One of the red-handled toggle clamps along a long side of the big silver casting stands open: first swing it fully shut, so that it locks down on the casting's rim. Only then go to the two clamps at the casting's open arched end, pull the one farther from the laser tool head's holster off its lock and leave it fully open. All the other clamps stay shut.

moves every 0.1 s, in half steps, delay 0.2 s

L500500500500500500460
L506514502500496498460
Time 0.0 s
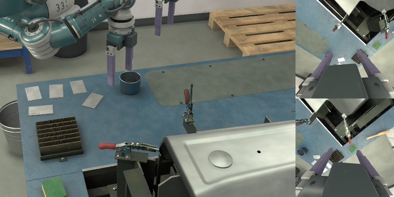C537 R494669498500600500451500413080e446631482 L528665564500600500451500413080e509628611

L518536505498490496460e497502520
Re500500500 L530564510498484494500e496504528
L539582514498480492500e494514530
L541596514497476490460
L543598514497474490460
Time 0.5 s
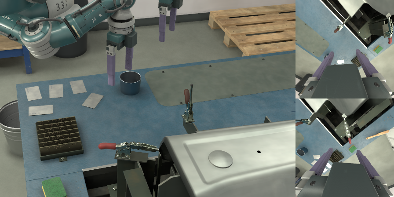C537 R494669498500600500451500413080e446631482 L532674565503600500457501410070e509629613

L543600514497474488460
L543598514499476488460
L541600512497476488462
L541600510497476488500
L540598510497476490500
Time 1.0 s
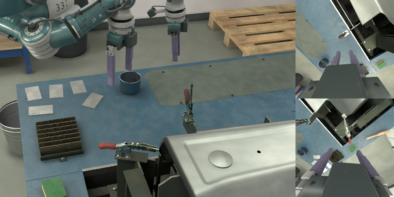C537 R494669498500600500451500413080e446631482 L542697569511599499477502403025e508638617

L536594508497476490500
L530584506499478490500
L524572505499482490500
L520558503498488492500
L514546501498492496500
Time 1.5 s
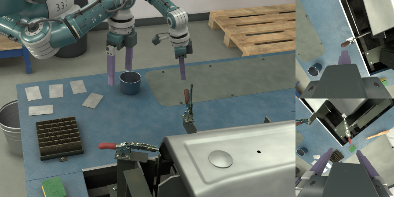C537 R494669498500600500451500413080e446631482 L550719571519598501496501400000e506648614

L508528498
hold
hold
L500500500
hold
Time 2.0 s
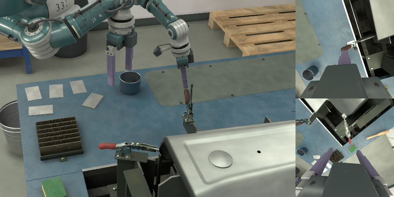C537 R494669498500600500451500413080e446631482 L553727571521598501500501400000e505653610

L500504502
L504518506498500500500
L505534512496500498500
L501544522492500498500
L494546532488500497500
L492558534486502495500
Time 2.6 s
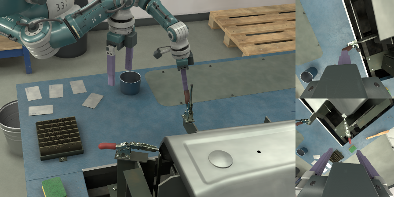C537 R494669498500600500451500413080e446631482 L554731572522598499500499400000e504654610

L495562526484502495500
L497556512484502495500
L497552510488502495500
L498540504490502495500
L500530500
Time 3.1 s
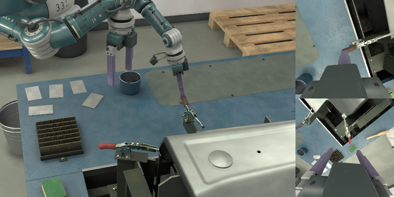C537 R494669498500600500450500413080e446631482 L552744579524596488500488401000e501659618

L500516498
L500512498
L500514498
L500516498
L502516498
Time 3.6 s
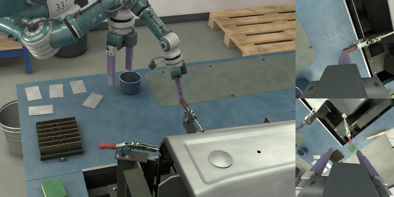C537 R494669498500600500451500413080e446631482 L552748579526595484498484401000e499662617

L502516498
L500508498500500500500
L500508498
hold
hold
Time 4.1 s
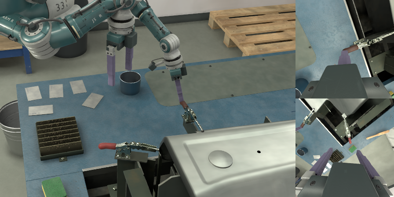C537 R494669498500600500451500413080e446631482 L552750579526595484498484401000e499663616

L494480502500500500540
L486450507500500500540
L477418513500500500540e510450571
L475406519502500500540
L475410517502500502540
L479424513500500502540
